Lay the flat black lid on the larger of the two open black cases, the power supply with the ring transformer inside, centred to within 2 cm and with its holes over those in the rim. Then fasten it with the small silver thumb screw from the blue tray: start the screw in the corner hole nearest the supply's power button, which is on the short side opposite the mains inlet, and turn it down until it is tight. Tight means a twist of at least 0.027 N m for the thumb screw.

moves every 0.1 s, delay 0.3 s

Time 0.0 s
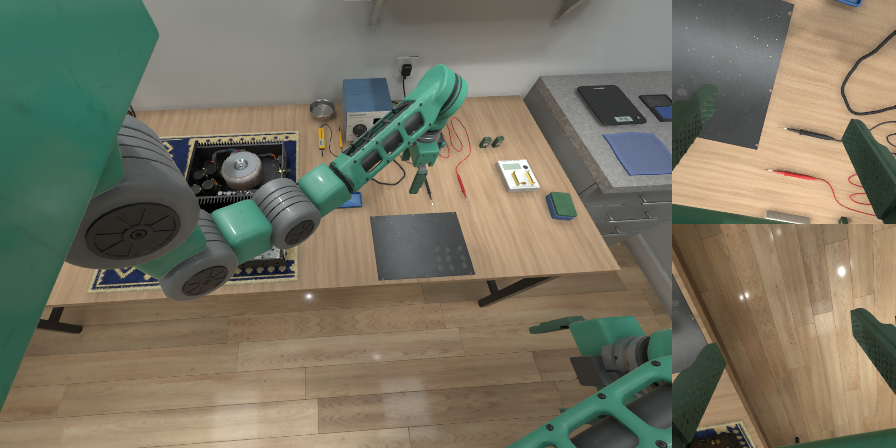C561 R588624257500600500508500400104e510586209 L552651374500600500492500600104e479609318 E586562

hold
E492500
E471499
E440498
E407498
E378497
E356497
E345496
E344496
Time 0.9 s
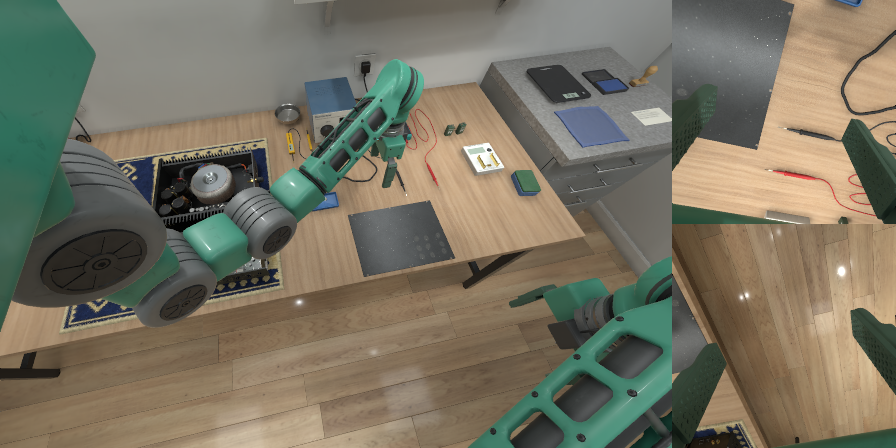C562 R581621263500600500522500403104e510582205 L528648375500600500478500598104e463605308 E575562

E354496
E375497
E404498
E440499
hold
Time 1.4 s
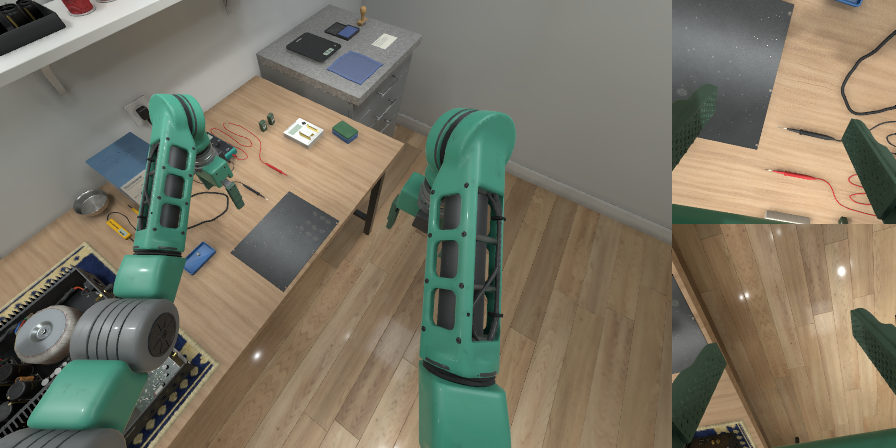C561 R539622308500600500582500443104e527583217 L424649354500600500418500557104e422606261 E530560

hold
hold
hold
hold
hold
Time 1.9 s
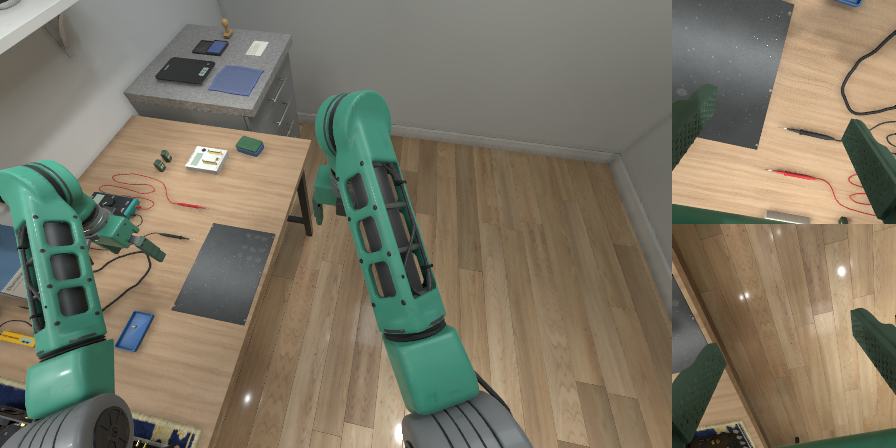C559 R505623324500600500598500481104e531584236 L382650319500600500402500519104e417607234 E510560

hold
B501499503
B502496508
B504492515
B506488522
B509485530
B511482537
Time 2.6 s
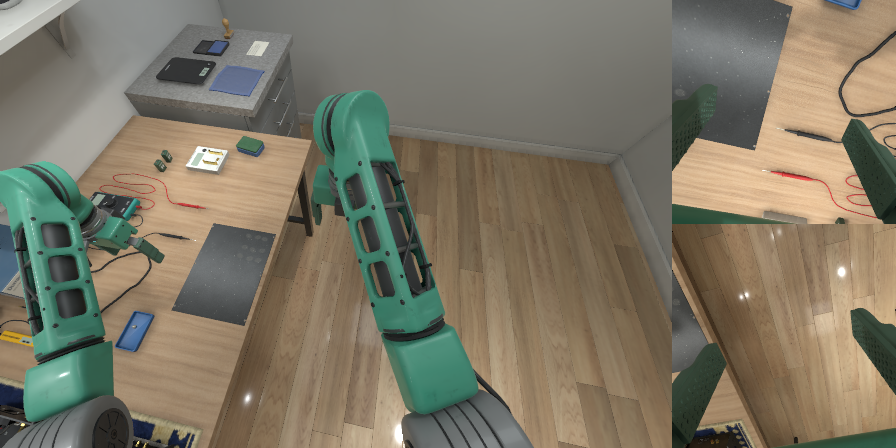C559 R504623324500600500598500483104e531584236 L381650318500600500402500517104e417607233 E510560

B513479543
B515476549
B516473554
B518471560
B520469564
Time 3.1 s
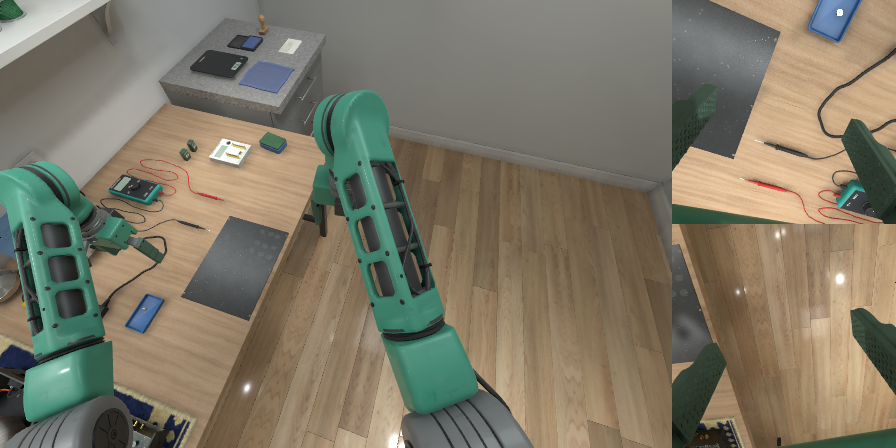C560 R504624320500600500599500484104e531585232 L380651313500600500401500516104e417608229 E510560

B521466569
B522464574
B524463577
B526461581
B526460583
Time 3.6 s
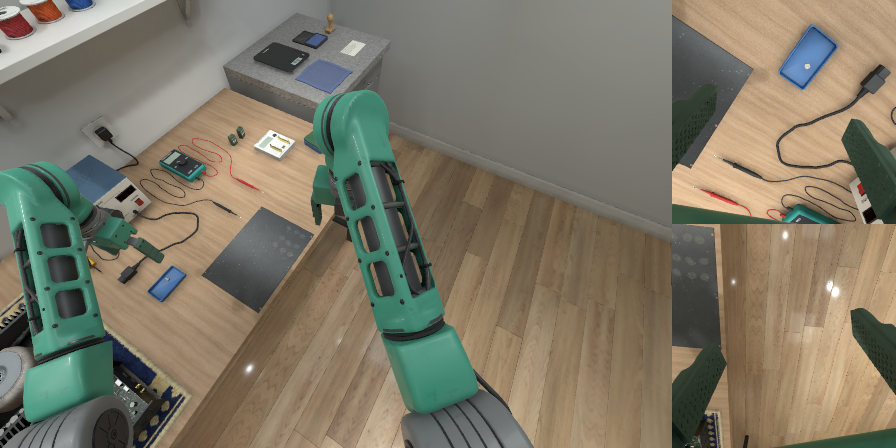C561 R504626320500600500599500485104e532587232 L381653312500600500401500515104e418610229 E510560

B527459585
B527458587
B527458587
B528458588
B528458588
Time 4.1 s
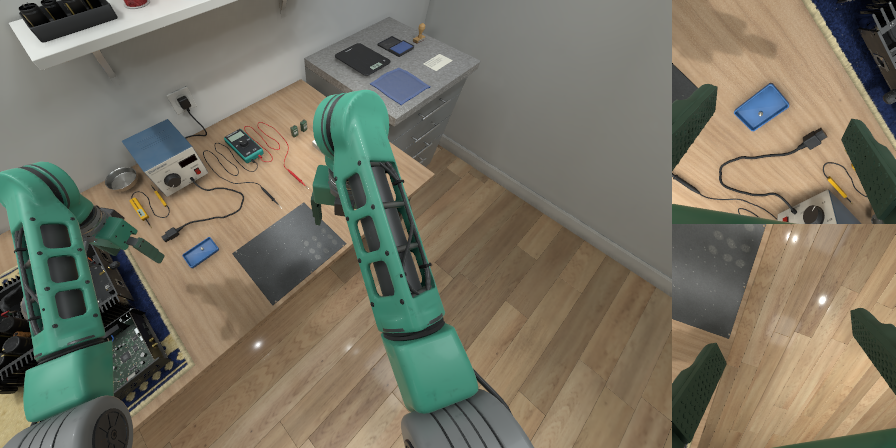C560 R503624322500600500599500485104e531585233 L380651313500600500401500515104e417608231 E510560

B527459586
B526459585
B525461582
B525461580
B524463576
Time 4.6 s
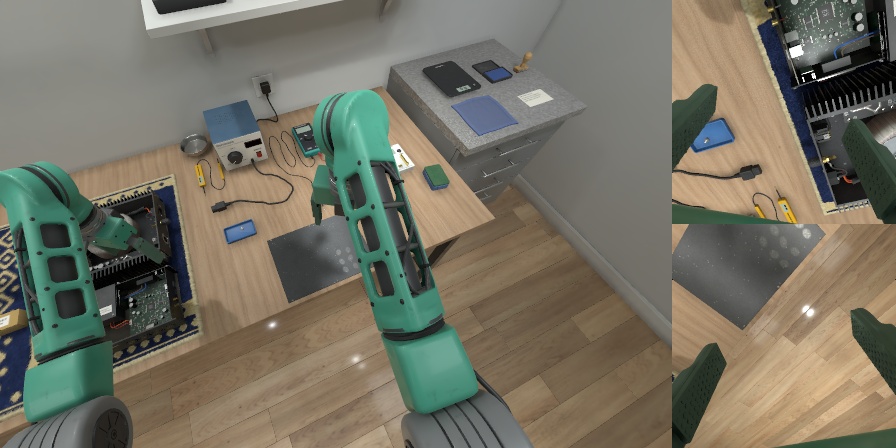C560 R502625322500600500599500485104e530586233 L379652312500600500401500515104e417609230 E510560

B523465572
B521467568
B519469564
B517472558
B516474553
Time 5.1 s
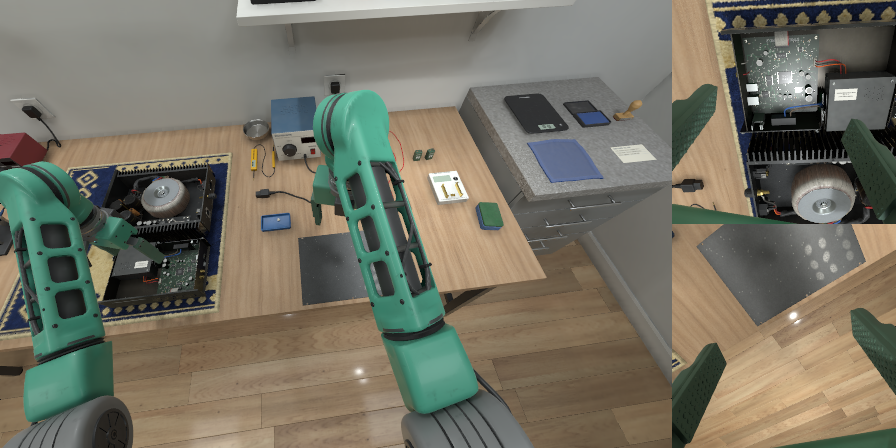C560 R500624319500600500599500485104e528585230 L377651311500600500401500515104e414608228 E510560

B514476547
B512480541
B510483535
B508486528
B506489521
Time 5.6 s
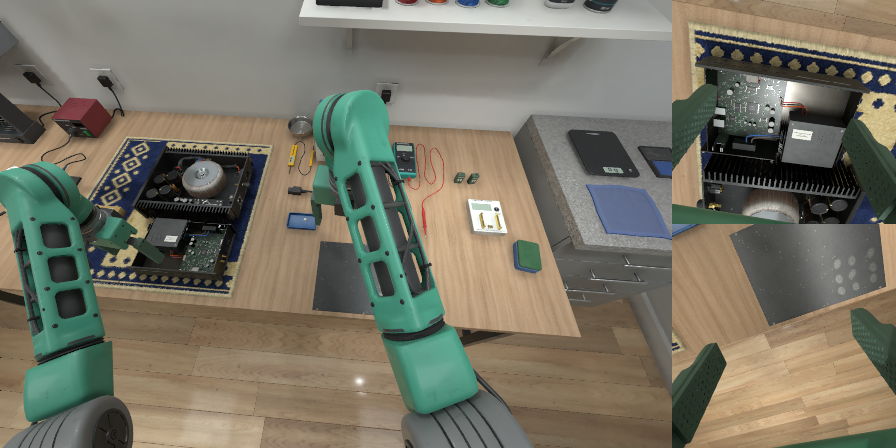C560 R503622325500600500599500483104e529584237 L379649319500600500401500517104e416607235 E510560

B504493514
B502497507
hold
hold
hold
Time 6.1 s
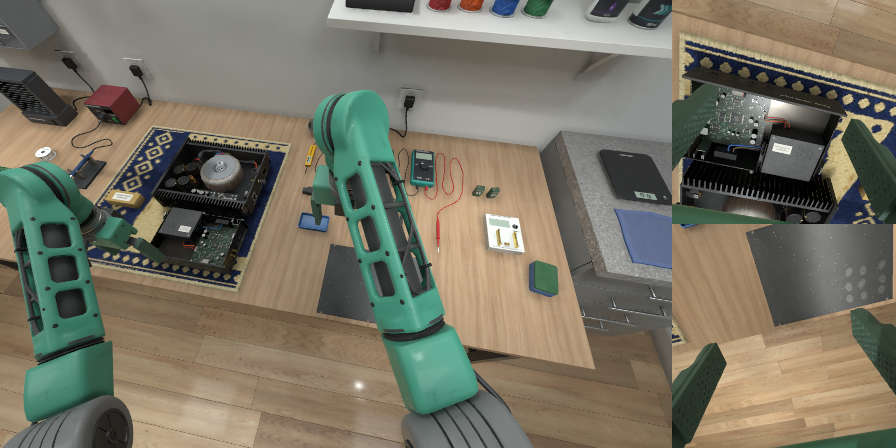C560 R505623320500600500598500482104e531585232 L381650315500600500402500518104e417608230 E510560

R500501500 L500501500
R500505500e500505500 L500505500e500505500
R500512500e500512500 L500512500e500512500
R500521500e500520500 L500520500e500520500
R500527500e500525500 L500527500e500525500
R500529500e500528499 L500530500e500527499
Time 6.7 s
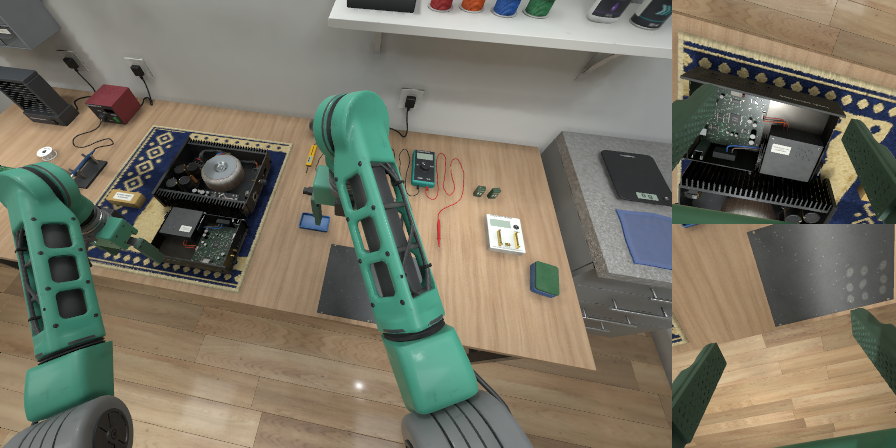C560 R505624320500600500598500482104e531585232 L381651315500600500402500518104e417608230 E510560

R500527500e500527500 L500528500e500526499
R500526500e500526500 L500526500e500526499
R500524500e500524500 L500524500e500525500
R500523500e500524500 L500523500e500524500
R500523500e500523500 L500523500e500523500
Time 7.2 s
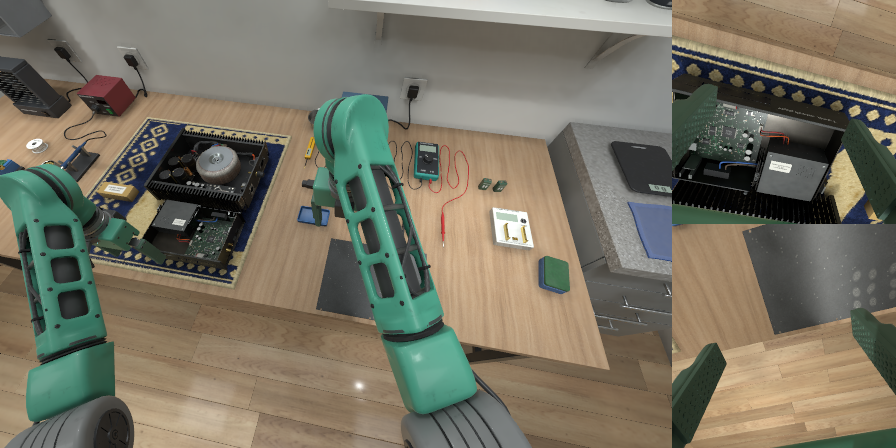C560 R508628321500600500598500482104e533588233 L384655317500600500402500518104e420611231 E510560

R500522500e500523500 L500522500e500523500
R500520500e500521500 L500520500e500522500
R500514500e500517501 L500514500e500518501
R500507500 L500507500
hold
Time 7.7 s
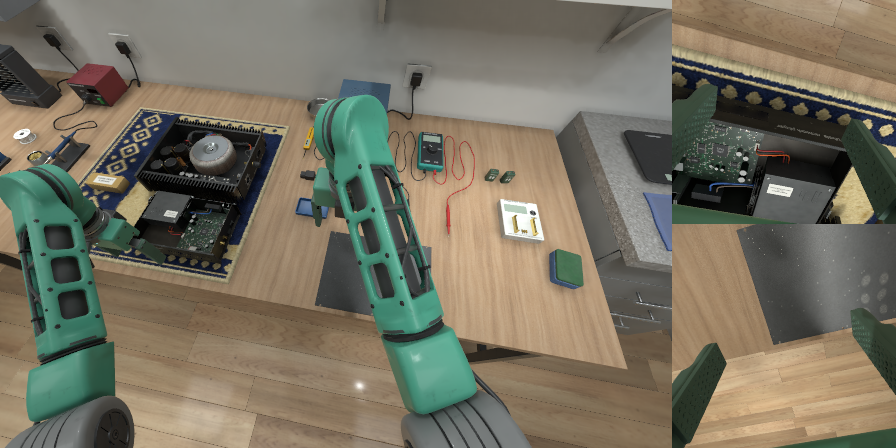C560 R506625320500600500599500483104e533586232 L383652314500600500402500517104e419609229 E510560

hold
L500501500
hold
hold
R503502501500496500500
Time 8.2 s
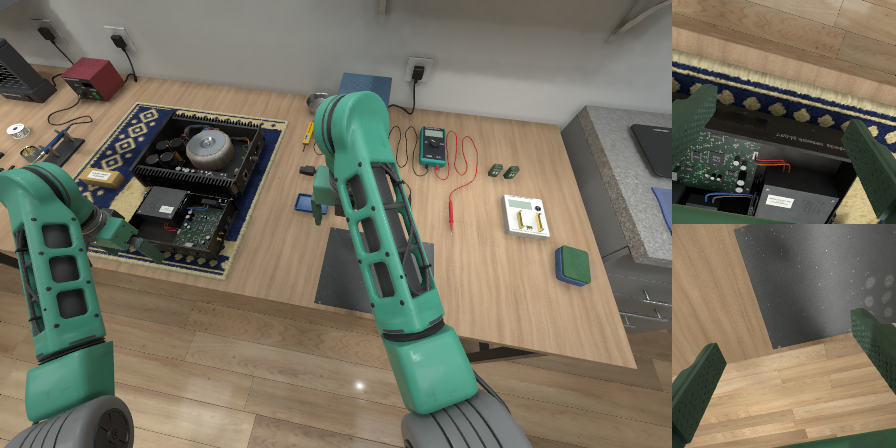C560 R505622318500600500598500482104e531583230 L382649313500600500402500518104e418606227 E510560

R507505502500490500500
R513511504499481501500
R518515505499473501500
R524519507499466501500
R526520507499463501500
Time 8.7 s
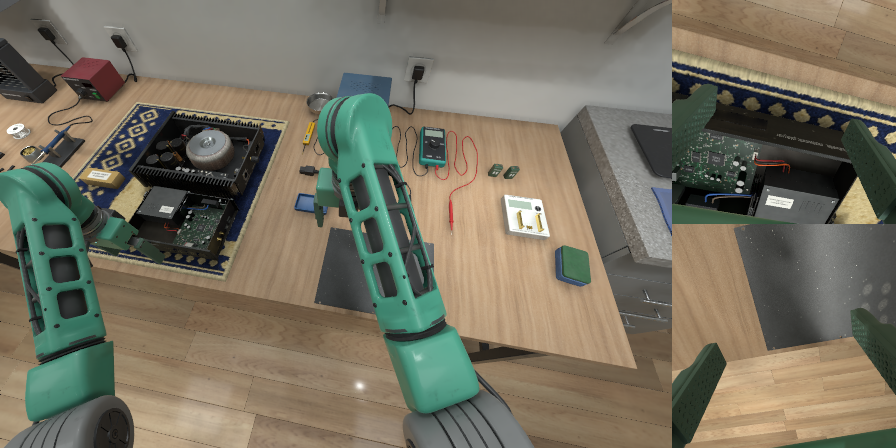C560 R507623318500600500600500491104e532583230 L382649313500600500402500518104e418606227 E510560

R527521507499461502500
R526521507499461502500e511497503 Le500501500
R527522508499461501500e511496504 Le500502500
R527524508500461501500
R526531508500462501500e510507505
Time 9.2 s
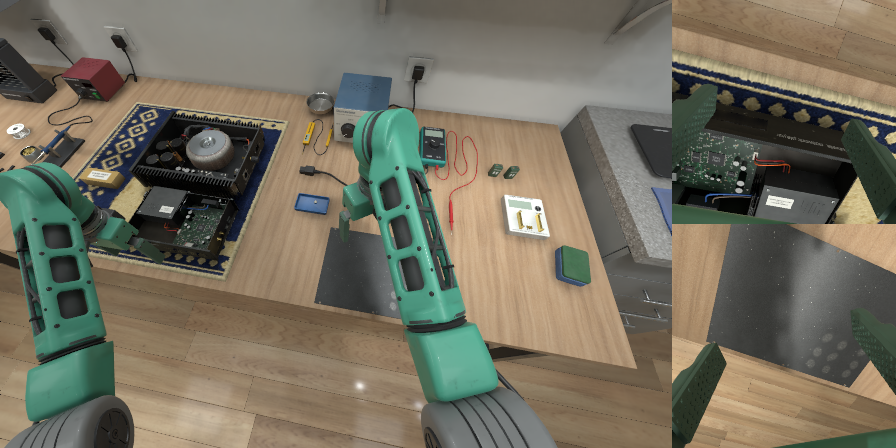C560 R519632321498600497587503549104e537584231 L382649313500600500402500518104e418606227 E510560

R525539506499464502500e510511505
R522549505499468501500 Le500498500
R518551505500474501500
R511548504500483500500
R507541502500490500500e502515504 Le500499500
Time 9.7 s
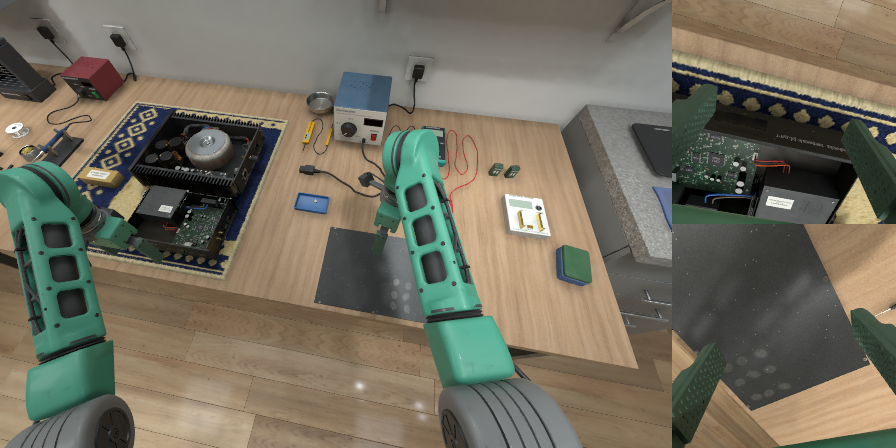C560 R532647325498600494540506591104e542584234 L382648312500600500402500518104e418606228 E510560

R503527501e501515501 Le500498500
R501516501501498500500
R500506501
hold
hold
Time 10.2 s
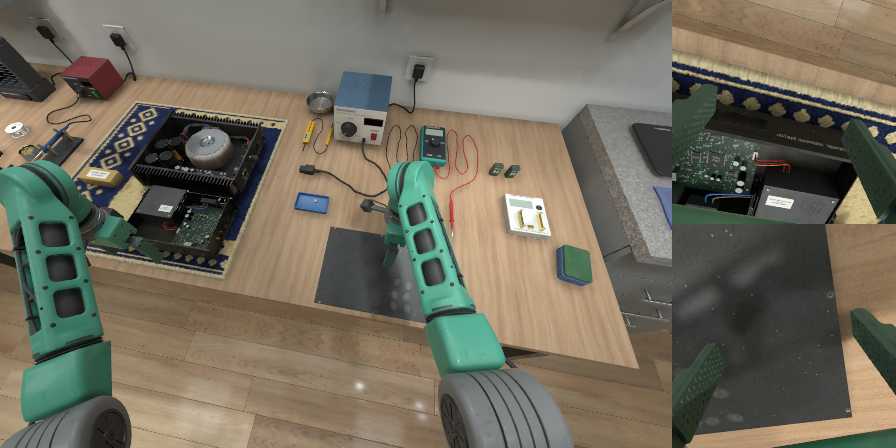C560 R536666326499600493519507598104e544589236 L382648313500600500402500518104e418605227 E510560

R500501500
R500502500
R500504500
R500504500
R500504500
R500504500
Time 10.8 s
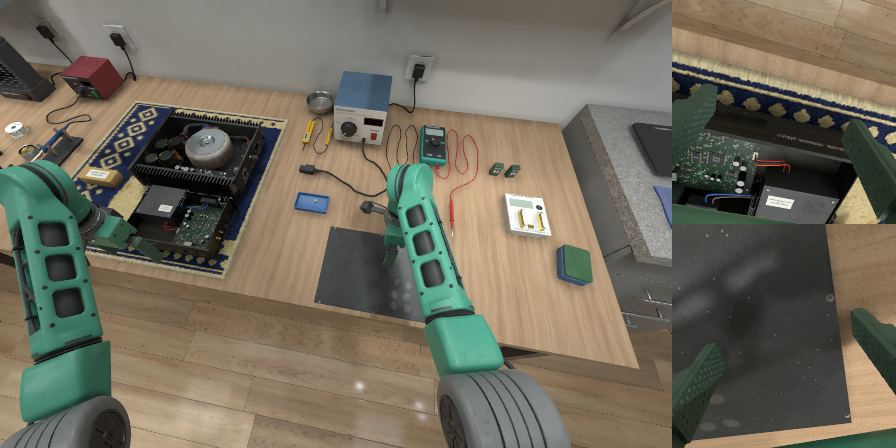C560 R536667326499600494518506598104e544590236 L382647313500600500402500518104e418604227 E510560

R500504500
R499504500
R499504500
R500504500
R500504500
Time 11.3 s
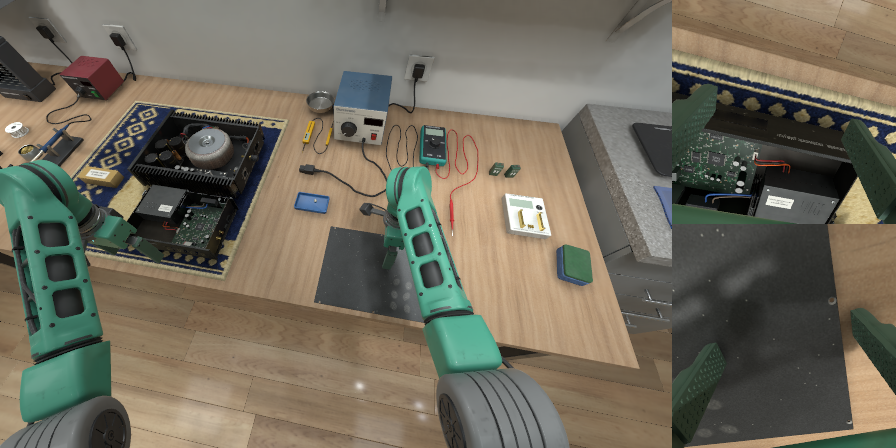C560 R536669326499600494518506598104e544591237 L382647313500600500402500518104e418604227 E510560

R500504500
R500500500
hold
hold
hold
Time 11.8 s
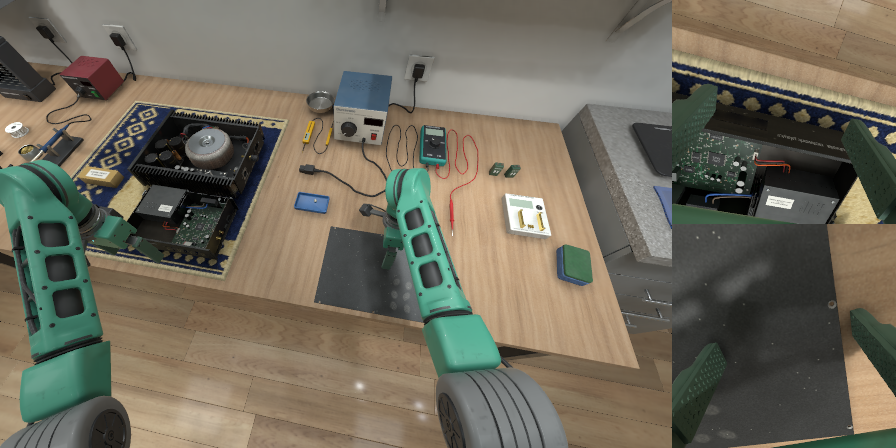C560 R536670326499600495518505598103e544591237 L382647313500600500402500518104e418604227 E510560

R500500499
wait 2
R500500498
R500501496
R499501493
R498501489
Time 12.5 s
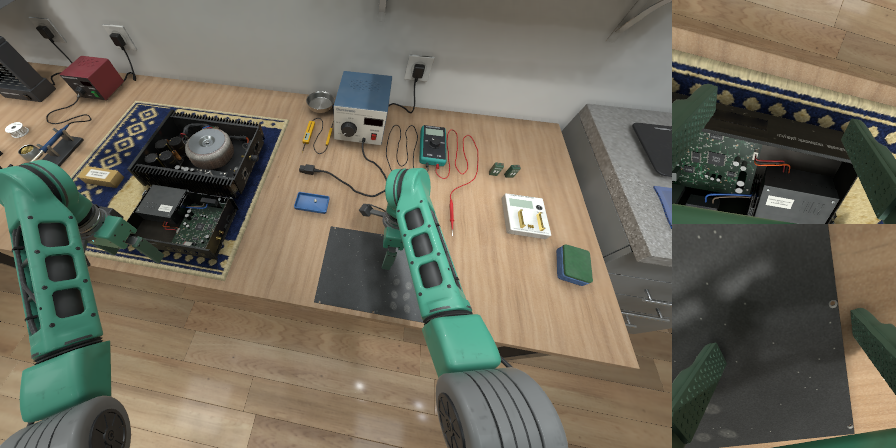C560 R536670326499600494518506598104e544591237 L382647313500600500402500518104e418604227 E510560

R497501485
R496501482
R496501480
R496502480
R496501480
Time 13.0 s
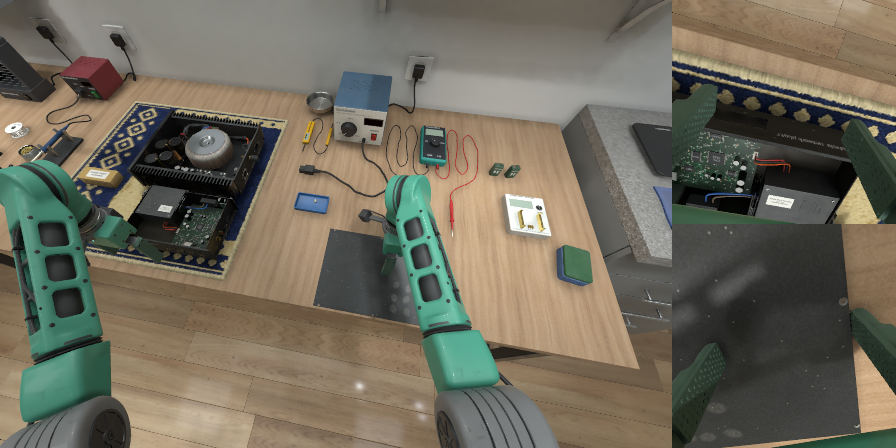C560 R535670322499600495518505598104e544595232 L382647313500600500402500518104e418604227 E510560

R496502480
R496501480
R497501482
R498501486
R498501491
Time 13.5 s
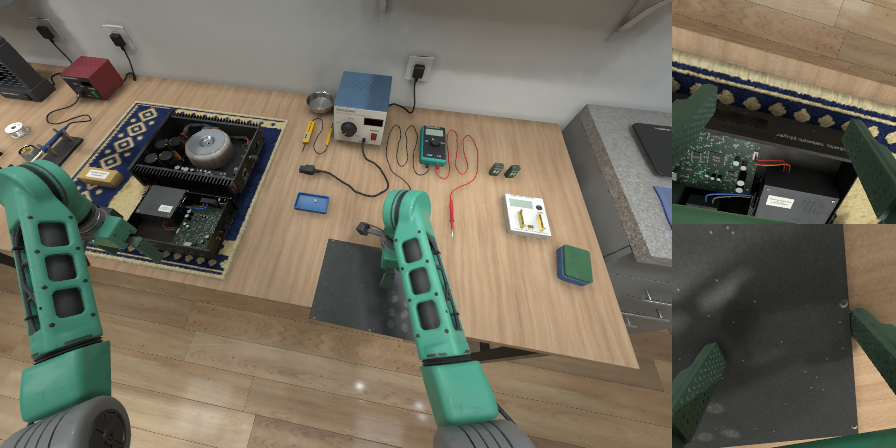C560 R534670313499600495518505598104e544601223 L382647313500600500402500518104e418604227 E510560

R499501495
hold
hold
R500500499 L498500500500500501460
R500495499 L490500501501501504460
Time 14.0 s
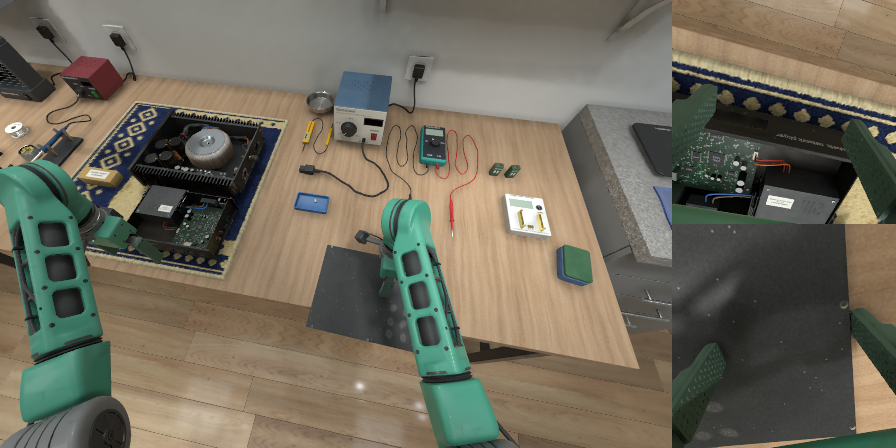C560 R533670308499600495518505598104e544604217 L382647313500600500402500518104e418604227 E510560

R500487500 L478500504503503509460
R502474502 L457498509505507518500
R506466505501499499500 L440495514508509526500
R519469510504497496500 L428489520510511532460
R534479514507495492460 L425482524512513535460
R554496519510492487460e509500494 L430471528514514537460
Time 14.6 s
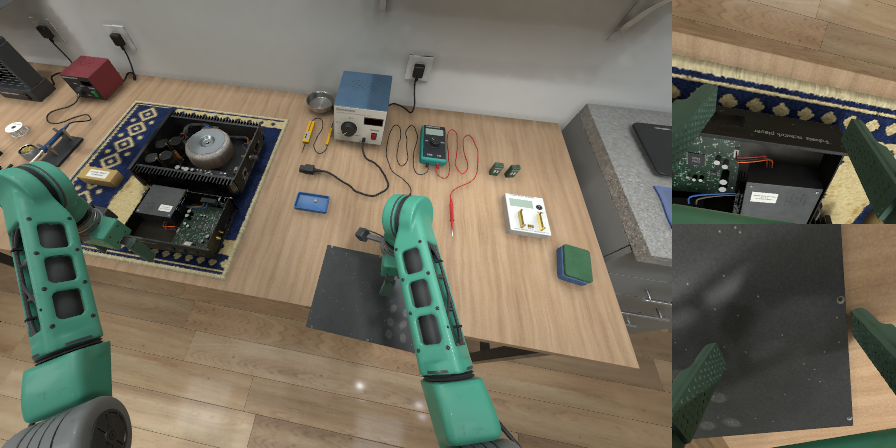C560 R533666308499600494518506598104e544603218 L374647314488599504403488522103e417606227 E510560

R569507525514489483460 L437462531515515537460e502511489
R579513526515486480500e507506492 L449455532515515536460e502510490
R584511527517485478500 L458449534516516535460
R586506526518483476460 L471444534517518535467
R586502521518483474460e513530475 L483441532517519534500e502508492
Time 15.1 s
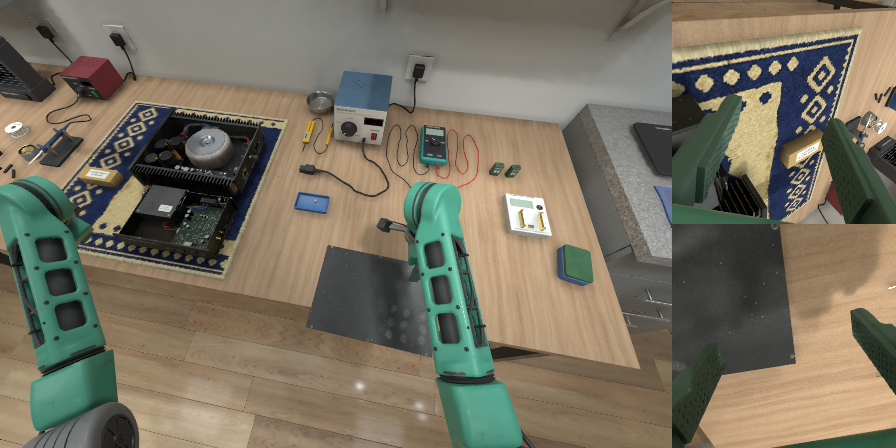C560 R552658316515599508507491599104e547601216 L340637326441575530432434532060e417612225 E510560

R584494518517481471460 L497440529516520534500
R579488514516481469460 L509439527516521533500
R570481510516480467464 L522442523516522532500
R560479504514481468500 L530447519515522530500
R543480499511484473500 L532459511512519525500
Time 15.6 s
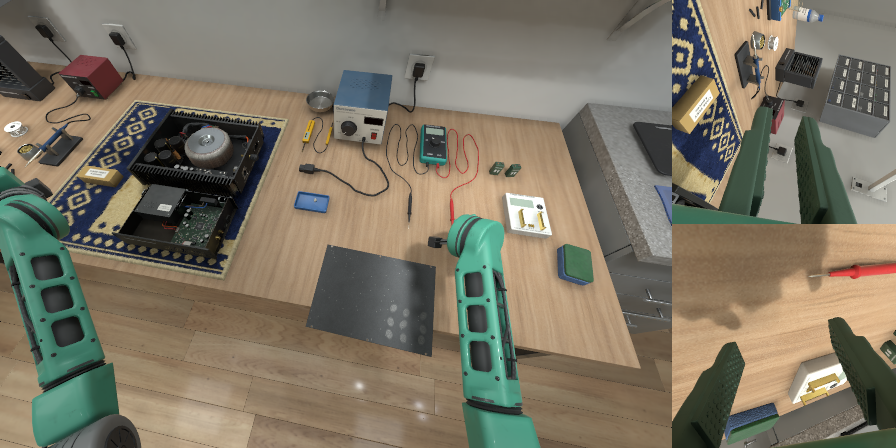C560 R594661332544579542470469590064e555612211 L326611343425522563489403521018e419617223 E510560

R527483497508488479500 L528470505509515519500
R518485496507490482500 L525477502507512516500
R516487495506490483500 L527480502506512515500
R516482491506488479500 L538479500508516519500
R515476486508485473500 L554477496509521524500
